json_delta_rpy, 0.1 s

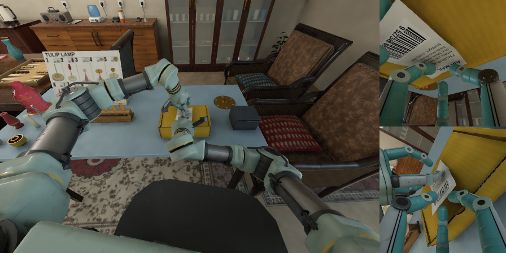R 524 104 103, 89 16 -42, -42 -8 -91, 20, tips 0 -18 146, 16 9 147, -16 9 146. L 625 116 99, 37 -20 -91, 3 98 -21, 28, tips 0 21 146, 19 -11 146, -20 -11 147. Base. Head 9 47. Camera 87 3 543, 67 11 -73, 16 -99 -1

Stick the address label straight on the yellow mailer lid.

{"right": {"position": {"x": -3.4, "y": -7.5, "z": 3.0}, "rotation": {"roll": -0.3, "pitch": 0.5, "yaw": 1.8}, "grip": 0.15}, "left": {"grip": 0.36}}
